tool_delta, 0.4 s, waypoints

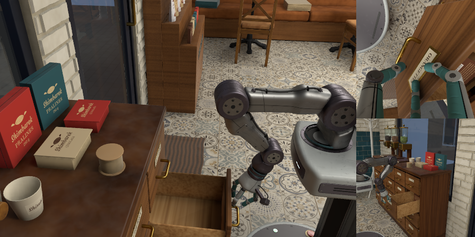R 203 811 769, -36 93 0, -92 -36 14, 37, tips 0 -27 123, 21 12 123, -21 12 123. Camera 1447, 0 53 85, 100 0 0

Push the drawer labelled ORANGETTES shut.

R501552519461504503505t500500500i504502501m497502501
